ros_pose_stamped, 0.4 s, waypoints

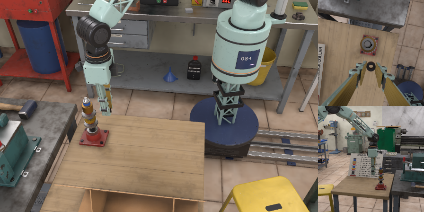R 524 -780 176, -1 1 -100, -97 24 1, 31. Base. Camera 1429 -724 994, -73 13 -68, 17 99 0
pose: {position: {x: 0.5238, y: -0.7802, z: 0.1761}, orientation: {x: 0.615, y: -0.788, z: -0.006, w: 0.000}}
gripper: {position: 0.0307}
base: {forward: 0.0000, left: 0.0000, turn_left: 0.000}

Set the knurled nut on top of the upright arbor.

pose: {position: {x: 0.5243, y: -0.7985, z: 0.2409}, orientation: {x: 0.730, y: -0.683, z: -0.010, w: -0.005}}
gripper: {position: 0.0211}
base: {forward: 0.0000, left: -0.0001, turn_left: 0.000}
